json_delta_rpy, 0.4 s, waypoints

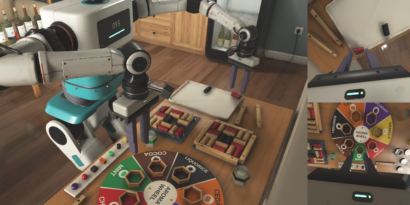R 400 -300 167, 0 0 -100, -17 -99 0, 40. L 562 337 54, 0 0 -100, -89 47 0, 52. Base. Camera 688 -773 668, -38 75 -55, 89 45 -1

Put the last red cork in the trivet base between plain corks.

{"right": {"position": {"x": 0.2, "y": 0.2, "z": -0.3}}, "left": {"position": {"x": -0.5, "y": 0.3, "z": -24.1}, "rotation": {"roll": 0.0, "pitch": -0.2, "yaw": -0.5}}}
